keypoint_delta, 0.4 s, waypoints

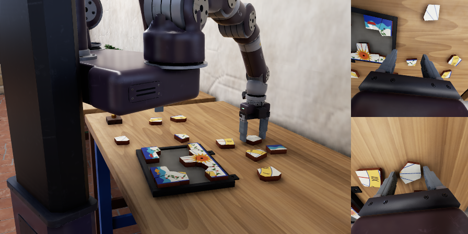R 280 407 1118, 0 100 0, 93 0 38, 71. L -61 286 1079, -1 100 0, -26 0 96, 64. Base. Camera 431, 0 29 96, 100 -1 0

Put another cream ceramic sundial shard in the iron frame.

R500500500531500513470500488 L500500500 B500500500
